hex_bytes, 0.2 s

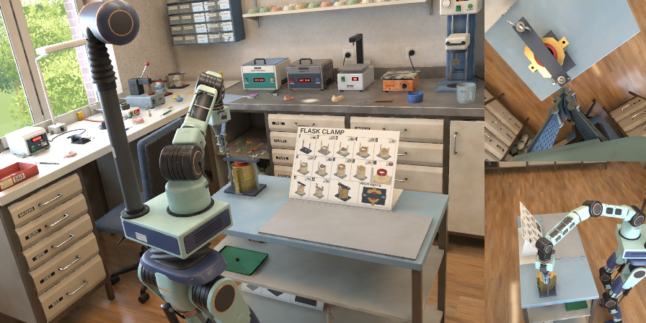R -178 703 2024, 0 100 -1, -79 0 -62, 0. Base. Camera 893, -5 36 93, 99 13 0

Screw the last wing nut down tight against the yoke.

8247A87FD800800800FFF800800800
